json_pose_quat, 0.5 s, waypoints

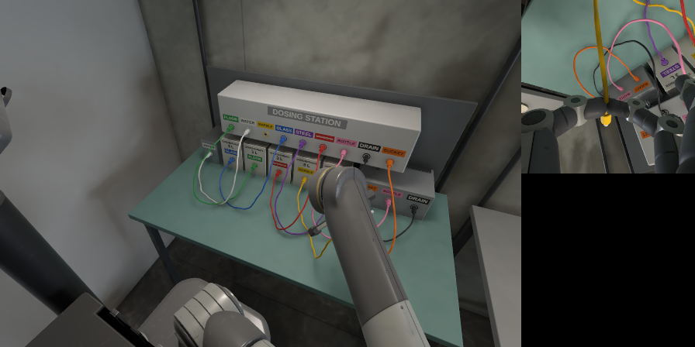R 445 -186 1089, 57 -11 -81, 55 79 28, 0, tips 0 -14 158, 30 94 176, 0 6 161, -30 95 176. Base. Camera -73 -213 1648, 65 40 -65, 50 -86 -2
{"arm": {"position": [0.445, -0.186, 1.089], "rotation": [0.302, 0.324, 0.895, 0.046], "gripper": 0.000, "thumb": [0.000, -0.014, 0.158], "index": [0.030, 0.094, 0.176], "middle": [0.000, 0.006, 0.161], "ring": [-0.030, 0.095, 0.176]}, "base": [0.000, 0.000, 0.000]}

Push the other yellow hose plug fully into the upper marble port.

{"arm": {"position": [0.477, -0.066, 1.113], "rotation": [0.305, 0.250, 0.915, 0.082], "thumb": [0.000, 0.007, 0.143], "middle": [0.000, -0.026, 0.134]}, "base": [0.001, 0.000, -0.001]}
